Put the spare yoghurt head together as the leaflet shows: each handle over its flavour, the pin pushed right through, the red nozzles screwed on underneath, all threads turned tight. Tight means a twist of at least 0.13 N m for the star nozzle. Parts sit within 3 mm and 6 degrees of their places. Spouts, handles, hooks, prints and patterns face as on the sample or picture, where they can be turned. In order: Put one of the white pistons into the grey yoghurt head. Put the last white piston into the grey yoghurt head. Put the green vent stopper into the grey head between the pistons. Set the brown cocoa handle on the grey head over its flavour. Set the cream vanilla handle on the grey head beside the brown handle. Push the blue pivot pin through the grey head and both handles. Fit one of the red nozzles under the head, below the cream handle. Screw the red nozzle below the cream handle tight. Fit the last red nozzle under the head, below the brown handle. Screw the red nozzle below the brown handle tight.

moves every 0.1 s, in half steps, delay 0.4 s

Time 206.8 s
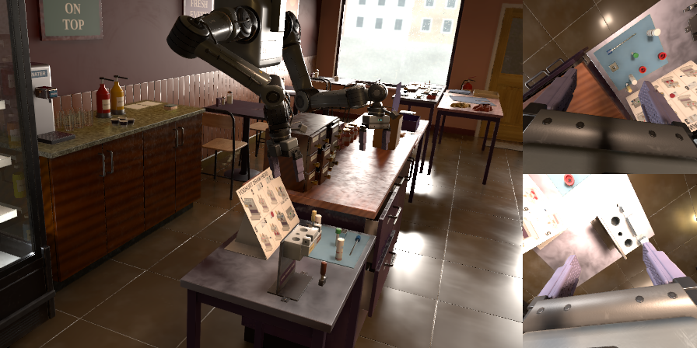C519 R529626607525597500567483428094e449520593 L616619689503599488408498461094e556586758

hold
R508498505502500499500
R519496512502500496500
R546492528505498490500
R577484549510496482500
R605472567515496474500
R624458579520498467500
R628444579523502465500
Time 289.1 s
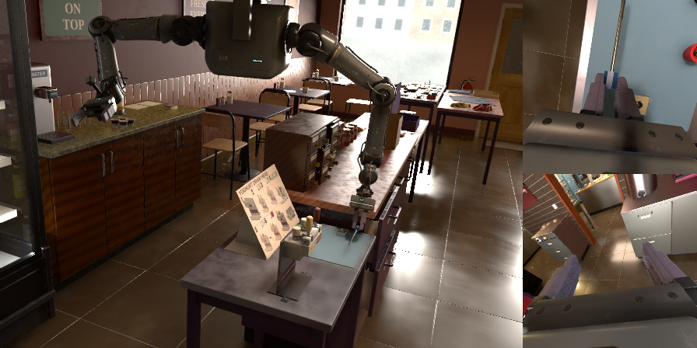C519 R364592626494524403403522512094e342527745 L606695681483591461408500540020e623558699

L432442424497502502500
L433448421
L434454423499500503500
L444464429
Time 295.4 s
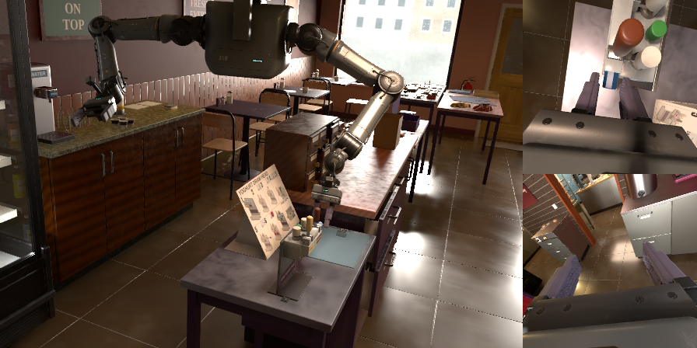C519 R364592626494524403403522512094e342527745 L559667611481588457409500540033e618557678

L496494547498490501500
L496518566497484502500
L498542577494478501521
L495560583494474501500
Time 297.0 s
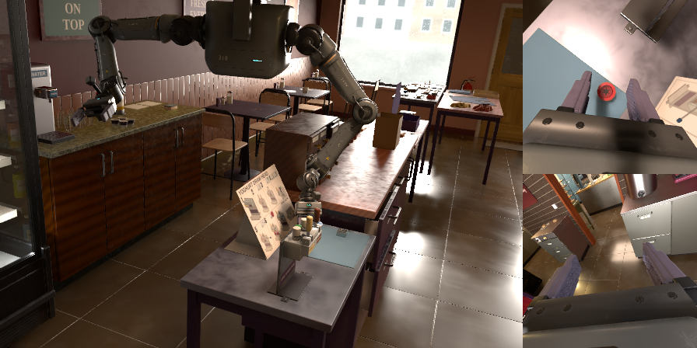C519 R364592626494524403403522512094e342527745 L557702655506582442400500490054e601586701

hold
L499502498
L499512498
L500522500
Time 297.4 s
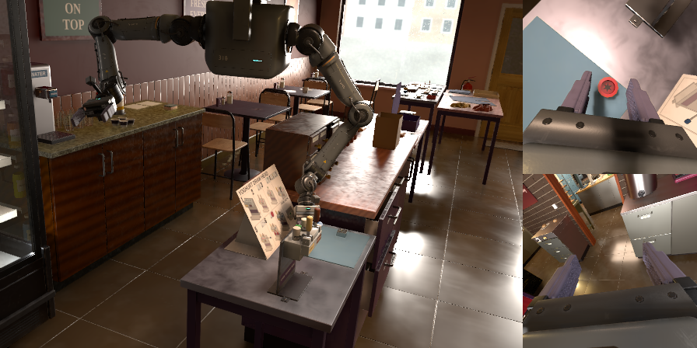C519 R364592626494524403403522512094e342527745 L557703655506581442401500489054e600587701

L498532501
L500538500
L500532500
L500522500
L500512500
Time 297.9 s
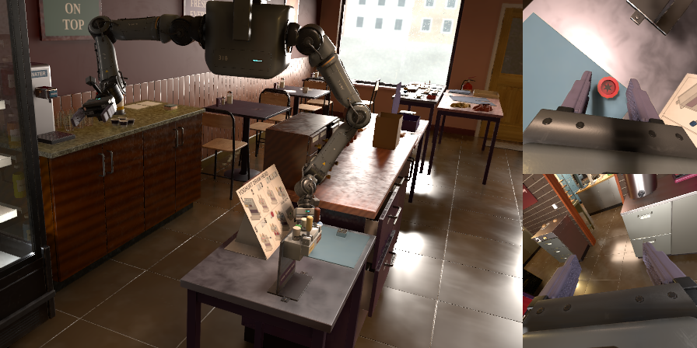C519 R364592626494524403403522512094e342527745 L557708655506581442401500489054e597589702

hold
hold
L500500500500500500480
hold
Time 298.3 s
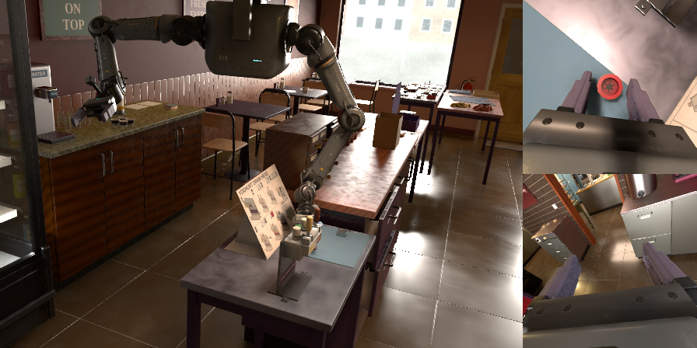C519 R364592626494524403403522512094e342527745 L557713655506581442401500489054e592592702

hold
hold
hold
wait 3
L500494500500500500496
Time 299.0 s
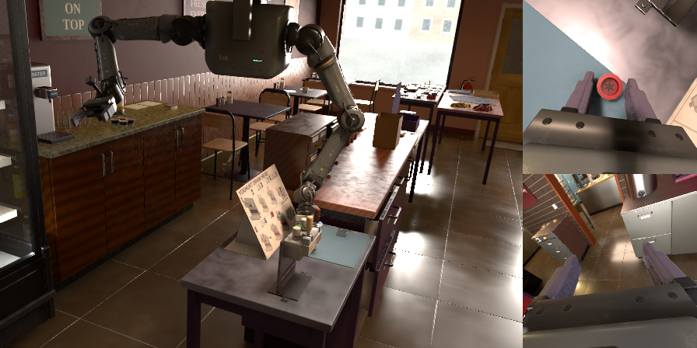C519 R364592626494524403403522512094e342527745 L557713655506581442401500489037e592592702

L500486500
L499468498
L500448496500504500500
L499422487500508500500
L496402479500510500500
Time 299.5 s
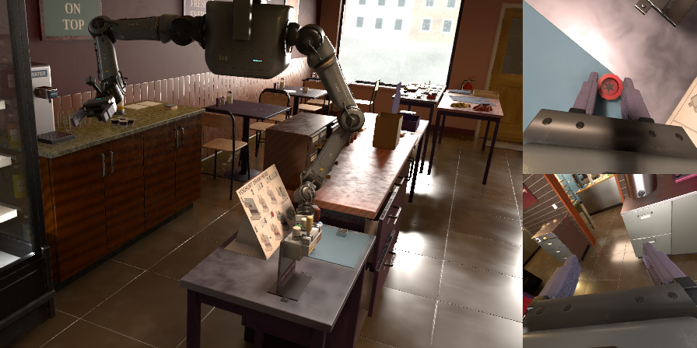C519 R364592626494524403403522512094e342527745 L556712655506581442401500489036e594592702

L491392466500512500500
L488388453498514501500
L485390441498516501500
L483396433500518500500
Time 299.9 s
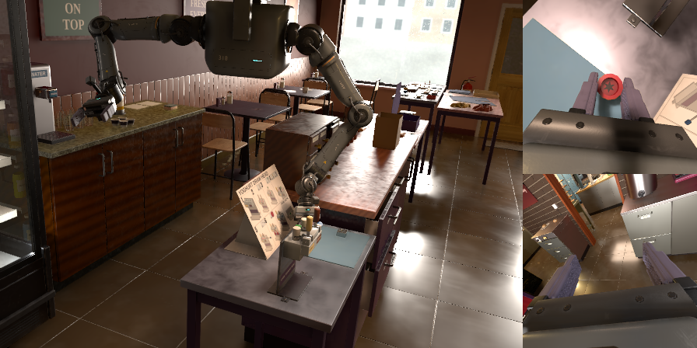C519 R364592626494524403403522512094e342527745 L556695652504582442400500494036e605582699

L480404421500518500500
L477412413500516500500
L476426407500512500500
L476442404500510500500
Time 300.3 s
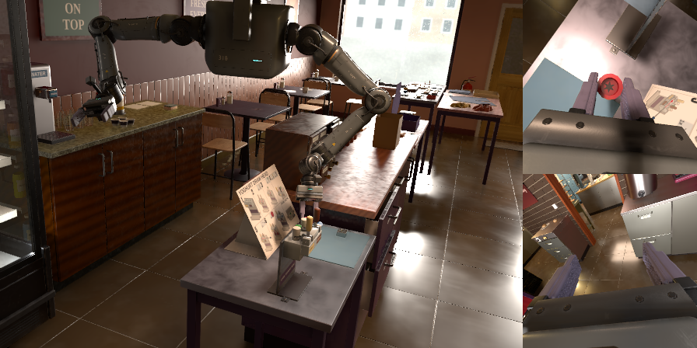C519 R364592626494524403403522512094e342527745 L553671641497582442400500506036e616567691

L480464409501508502500
L483484419
L486500438500502500500
L490510457
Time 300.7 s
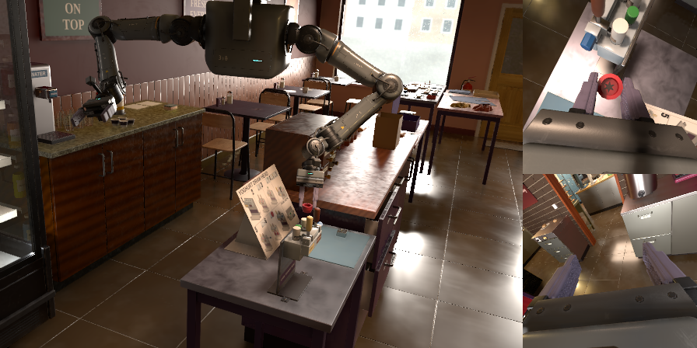C519 R364592626494524403403522512094e342527745 L548656623492581442401501516036e619558683

L495510477
L496504490
L501502497
hold
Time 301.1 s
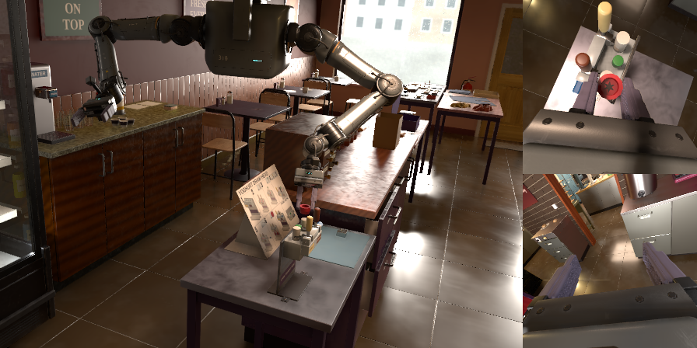C519 R364592626494524403403522512094e342527745 L544653607489581443402500518036e616561678

hold
hold
L498504501
L498510501
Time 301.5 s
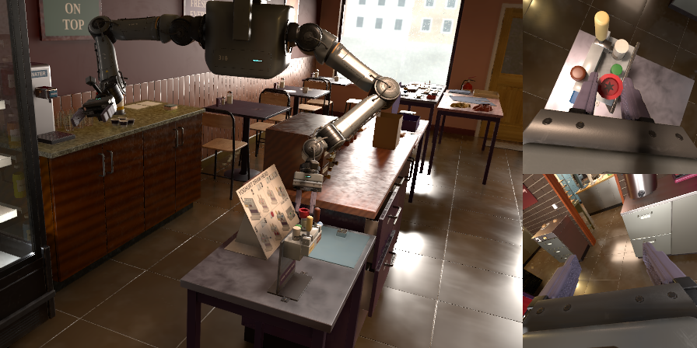C519 R364592626494524403403522512094e342527745 L544654604490581443402500518036e615562677

L498512501
L501510502500500500510
L501506502500500500505
hold
hold
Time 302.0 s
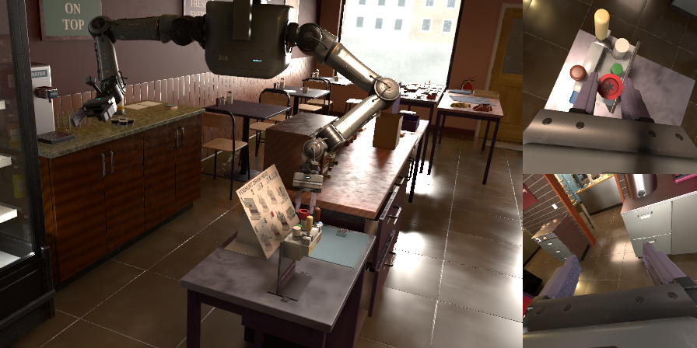C519 R364592626494524403403522512094e342527745 L544655604489581443402500519036e614563677

hold
hold
hold
hold
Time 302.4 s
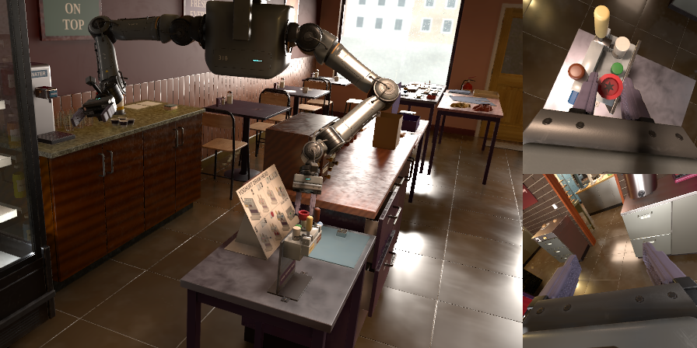C519 R364592626494524403403522512094e342527745 L544656605489581443402500519041e614564677

L499500498497500502500
L499500498492500502500
L500502500483500503500
L500502500471500506500
L499504503462500507500
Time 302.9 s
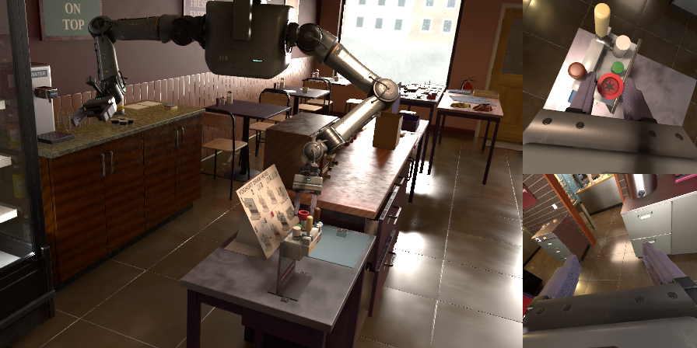C519 R364592626494524403403522512094e342527745 L544656605489581443402500519041e614564678

L500504500456500508500
L501504497450500510500
L502502499447500509500
L501502502449500508500
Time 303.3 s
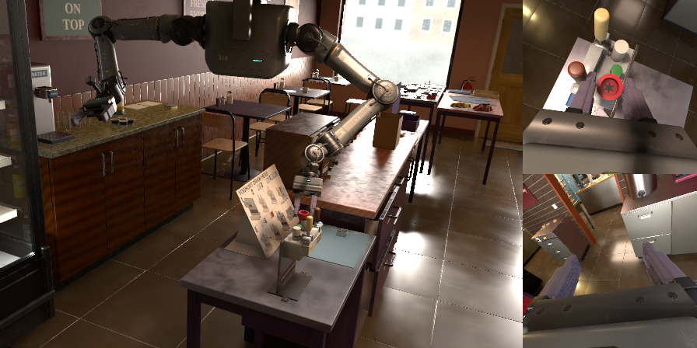C519 R364592626494524403403522512094e342527745 L544657604486570430402499519041e613568682

L500502500451498509500
L500500500458498507500
L498500501468500505500
L500500500479500504500
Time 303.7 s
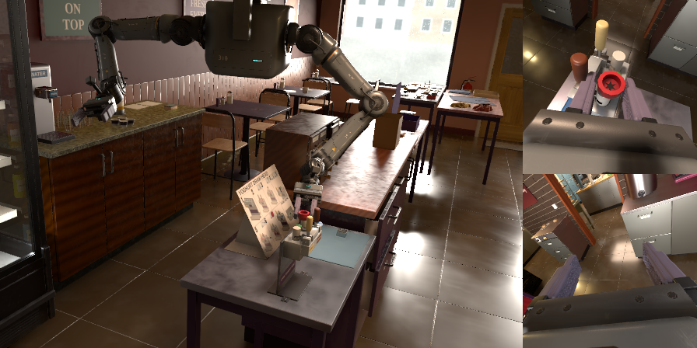C519 R364592626494524403403522512094e342527745 L544658604482539410402499519041e604581688

L500500500488500503493
hold
hold
hold
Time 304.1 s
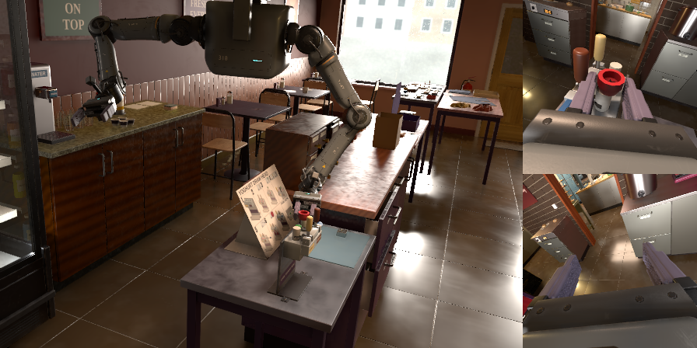C519 R364592626494524403403522512094e342527745 L544658604481509402402500519041e593591692

hold
L500500500500500500496
hold
hold
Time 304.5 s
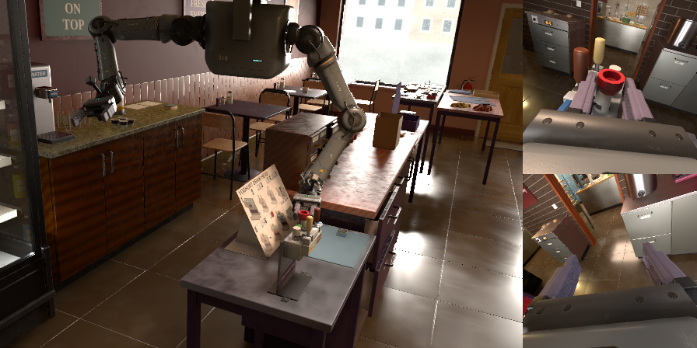C519 R364592626494524403403522512094e342527745 L544658604481507402402500519037e592592693

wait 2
L501500502
L502496503
L506490513
L510484524
L524476539
L542468549e546470540
L563462557499502498500e560458555
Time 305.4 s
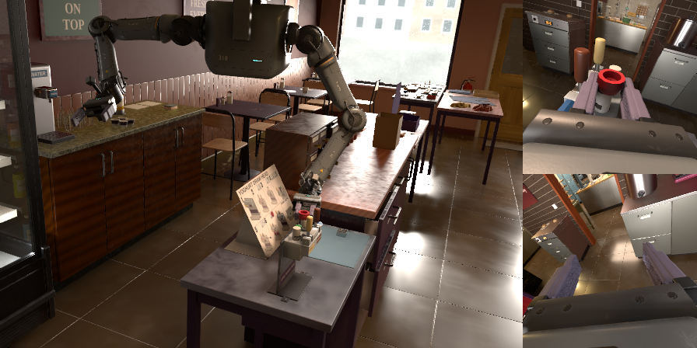C519 R364592626494524403403522512094e342527745 L544657606481507402402500519036e593591693

L579458560499504498500e566444551
L594452557498506501500e567430544
L600450556498508501500e563424541
L603452557498508501500e555422537
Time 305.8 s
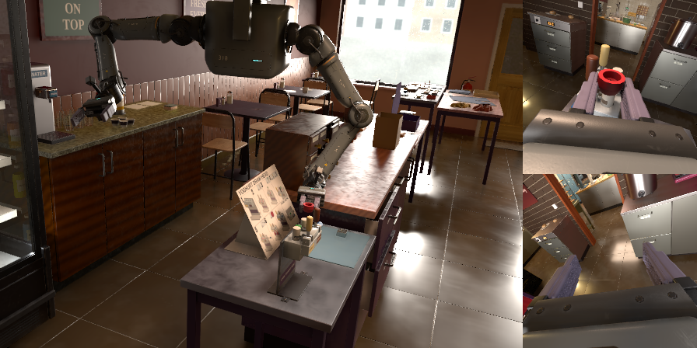C519 R364592626494524403403522512094e342527745 L551651614481508402402500519036e604584701

L600454556498508501500e546424537
L598454553500508500500e537426541
L597456551499508498500e530434526
L585462544499506498500e522448512
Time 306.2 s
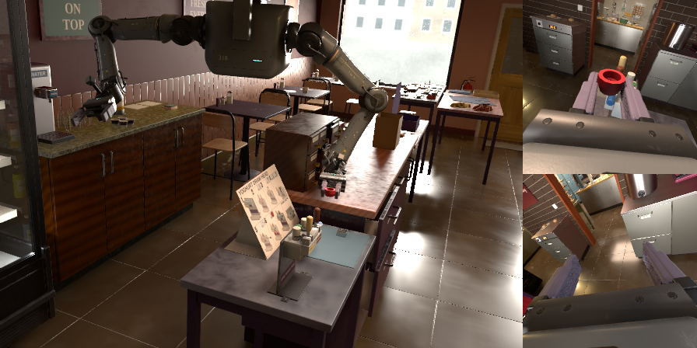C519 R364592626494524403403522512094e342527745 L572641627476507403403500524036e618567710

L568470534498504501500e513464513
L542480523498502501500e506478513
L523490514500502500500
L510496505
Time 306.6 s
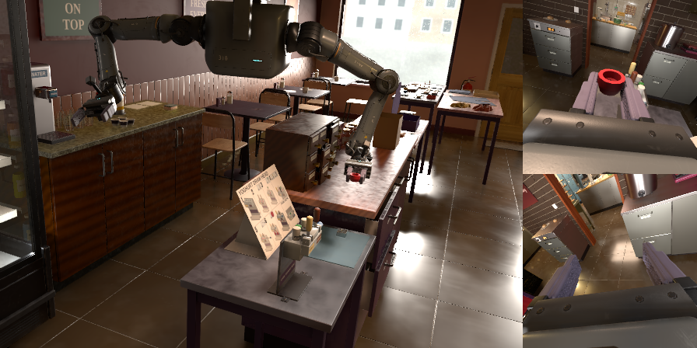C519 R364592626494524403403522512094e342527745 L596630640469507405405500532036e625552715

hold
hold
hold
hold
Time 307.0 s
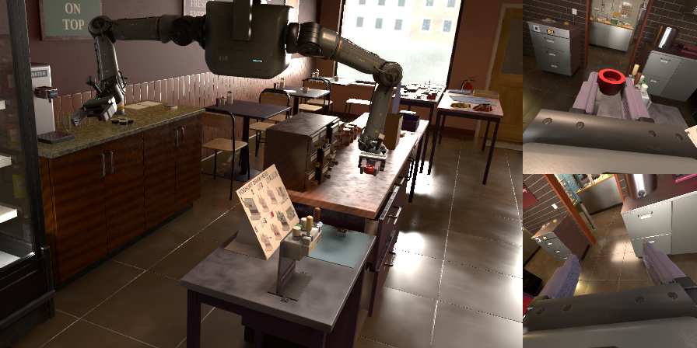C519 R364592626494524403403522512094e342527745 L602627643467507406406500533036e626548716

B502500495
B506500482
B512500465
B518500450
B521499442
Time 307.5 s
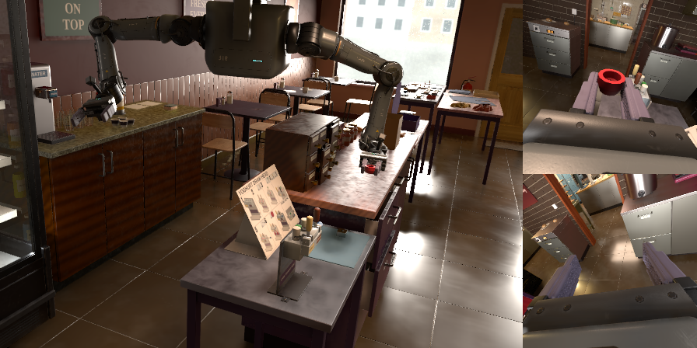C519 R364592626493524403403522512094e342527746 L602627643467507406406500534036e626548716

B521498443
B518498451
B512499464
B506500482
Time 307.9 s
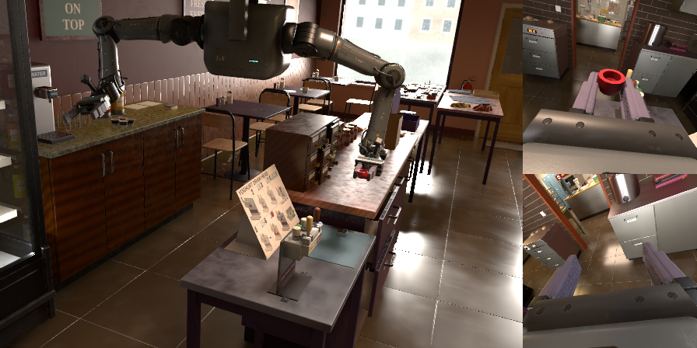C519 R349592638480524405406522526094e344527759 L587626620454507412411500546036e621548690

hold
hold
hold
hold
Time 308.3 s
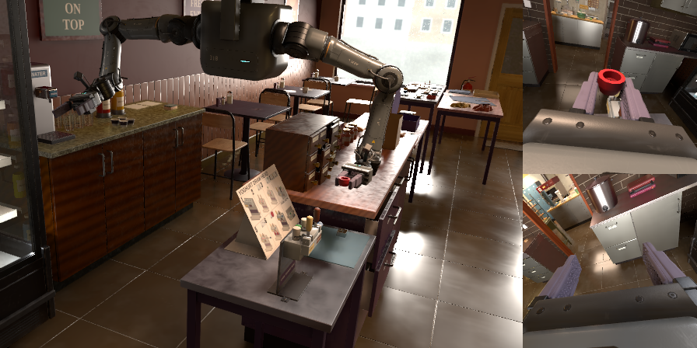C519 R337592649469524408409522536094e347527770 L572627604444507418417500556036e614548669

hold
hold
R500506500e500506500 L500506500e500506500
R500516500e500516500 L500516500e500516500
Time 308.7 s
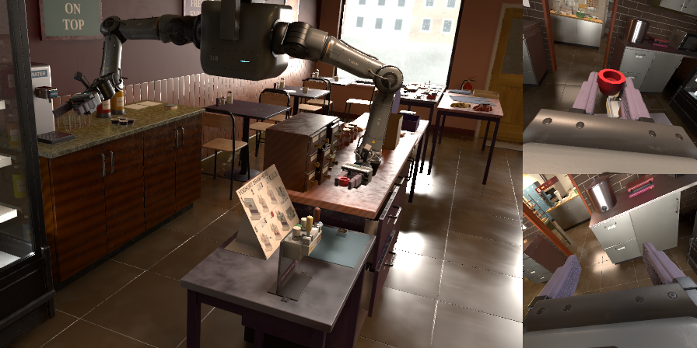C519 R338592648469524408409522536094e347527769 L573627605444507417417500556036e614548670

R500526500e500526500 L500526500e500526500
R500534500e500532500 L500532500e500534500
R500540500e500540500 L500540500e500540500
R500548500e501548502 L500548500e498548504
R500550500e501552502 L500550500e497550507
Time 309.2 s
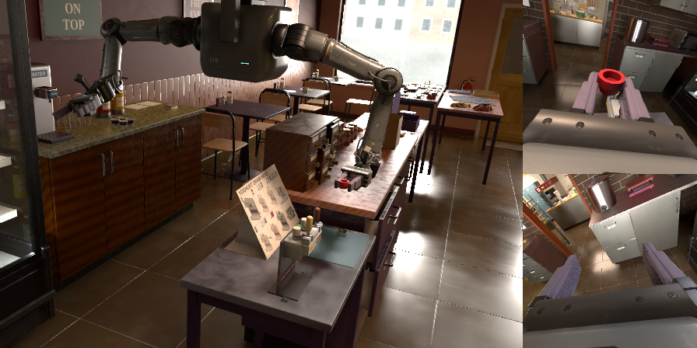C519 R338596648469524408409522536094e347531769 L572630605444507417417500556036e614552670

R500544500e500544500 L500544500e499544503
R500542500e500542500 L500542500e500542500
R500538500e500538500 L500538500e501538497
R501540502e500538500 L500538500e500538500
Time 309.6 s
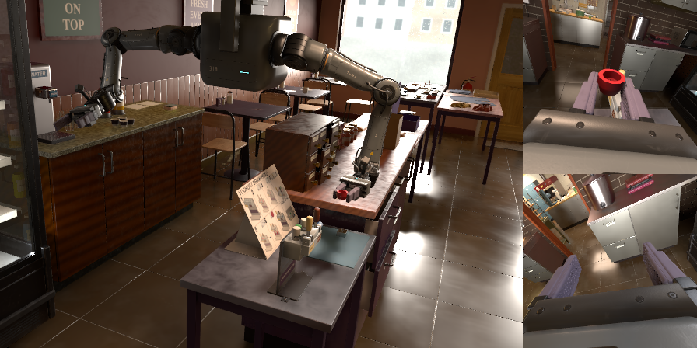C519 R338606648469524408409522536094e347541770 L572640605444507417417500556036e614562671

R500536500e500538500 L500538500e500538500
R500536500e500536500 L500536500e502536499
R500538500e500538500 L500538500e502538499
R500542500e500542500 L502542499e500542500
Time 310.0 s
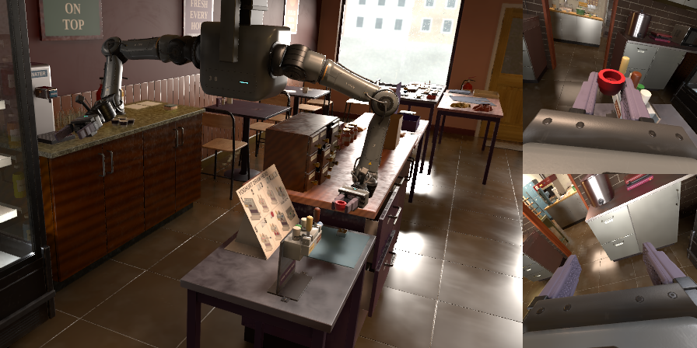C519 R338615648469524408409522536094e347550770 L572649605444507417417500556036e614571671

R500544500e500544500 L500544500e498544501
R500538500e500540500 L500540500e500540500
R500538500e500538500 L500538500e500538500
R502538499e499536498 L500538500e501536497
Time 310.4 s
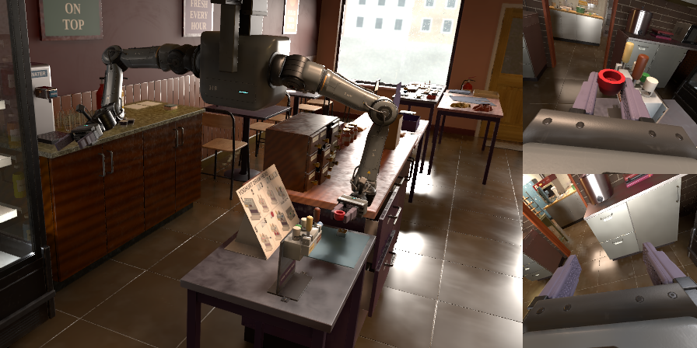C519 R338624648469524408409522536094e347559770 L572658605444507417417500556036e614580671

R499540498e500540500 L500540500e500540500
R500542500e500542500 L500540500e500540500
R501542502e500540500 L501542502e500540500
R500538500e500540500 L500540500e500540500
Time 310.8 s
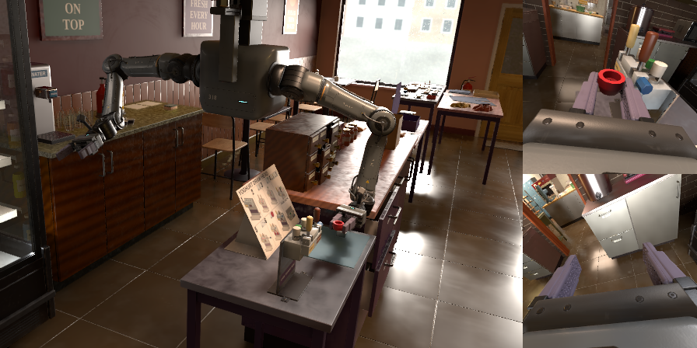C519 R338633648469524408409522536094e347568769 L572667605444507417417500556036e614589671

R500536500e500538500 L500536500e500538500
R500538500e500536500 L500536500e500536500
R500536500e500536500 L500536500e502536499
R500532500e499532498 L500534500e501534494
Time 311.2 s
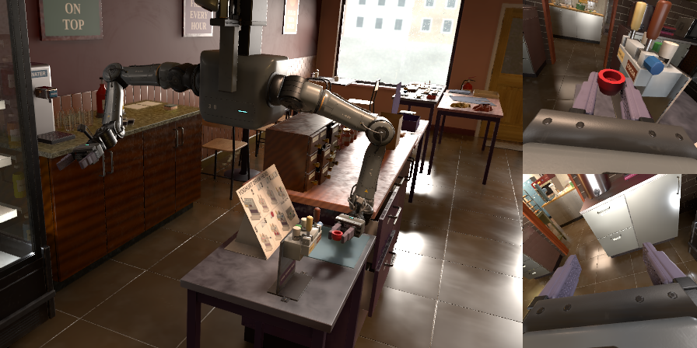C519 R338643648469524408409522536094e347577770 L572678605444507417417500556036e614598671

R501528502e499524498 L500528500e504528491
R499516498e499516498 L500516500e501518494
L500508500
hold
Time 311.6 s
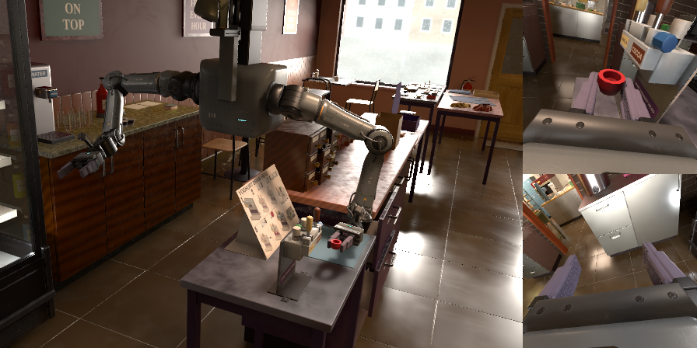C519 R338650649469525408409522536094e347585770 L572685605444507417417500556036e614606670

hold
hold
L499500498
hold
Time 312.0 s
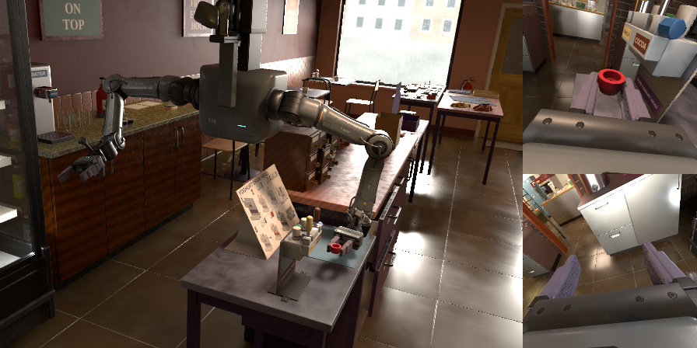C519 R338652648469524408409522536094e347587769 L573687605444507417417500556036e614609670

L496502498500504500500
L495504496500508500500
L488506488500518500500
L480510482500530500500
L468514475500540500500
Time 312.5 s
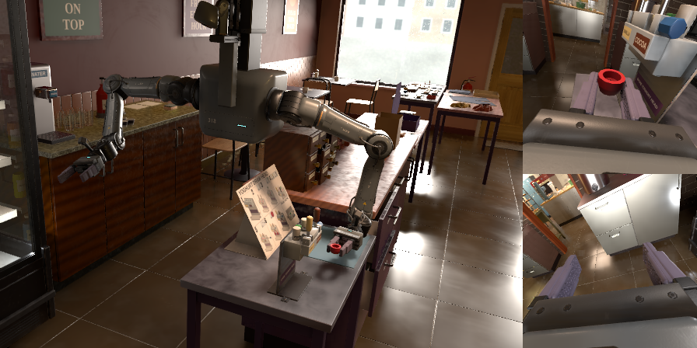C519 R338652648469524408409522536094e347588769 L572687605444507418417500556036e614609669

L460514473500548500500
L457512472500554500500
L454510472502556499500
L451508474502556499500
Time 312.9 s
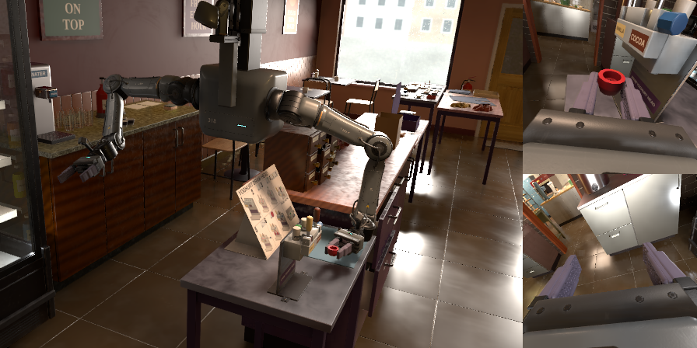C519 R338652648469524408409522536094e347588769 L569689602430507429429500570036e612611666

L451506474499556498500
L451506478499556498500
L452504480499552498500
L455502483500548500500e463506429
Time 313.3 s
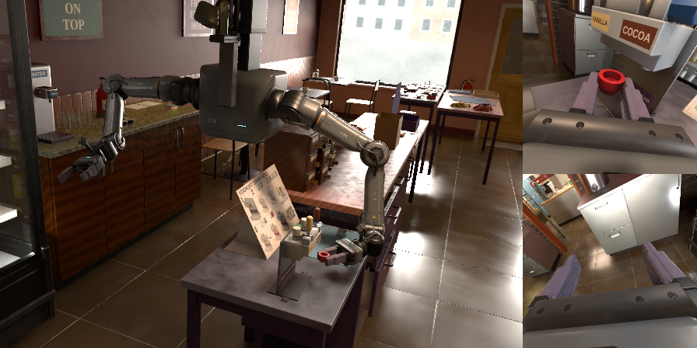C519 R338652648469524408409522536094e347588769 L559691596407507463463500593036e607618657

L455500488500546500500e458504427
L456500489499544498500
L459500490501538497500
L463500492500530500500
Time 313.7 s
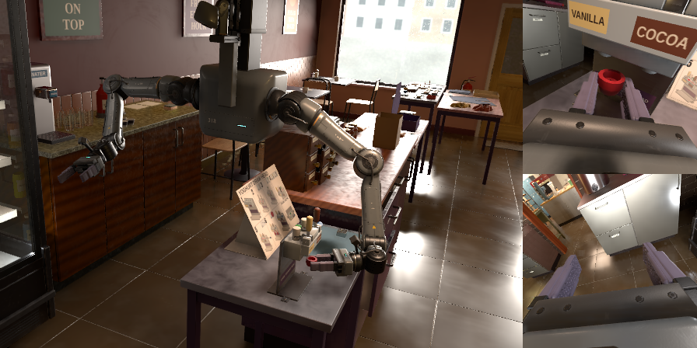C519 R338652648469524408409522536094e347588769 L548693591400507503503500600036e599623643

L473500498500520500500
L483500499500510500500
L494500499500504500500
hold
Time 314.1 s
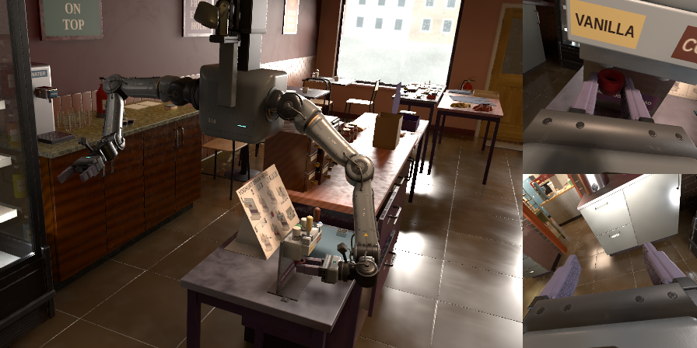C519 R338652648469524408409522536094e347588769 L539692589406507534534500594036e587625630

hold
L500498500
L501496502
L501492502
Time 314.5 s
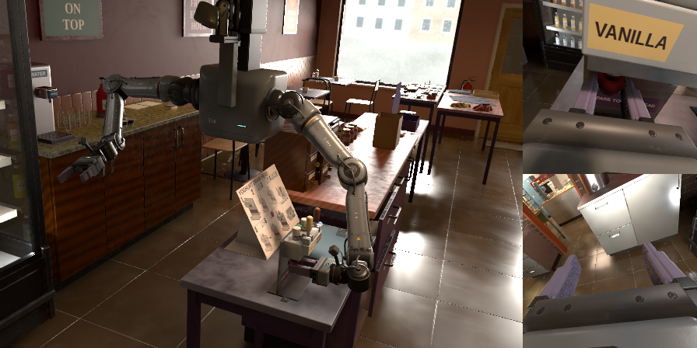C519 R338652648469524408409522536094e347588769 L536693588409507540541500591036e585626628

L498490501
L498488501
L500488500
L500488500
L500488500498500501500
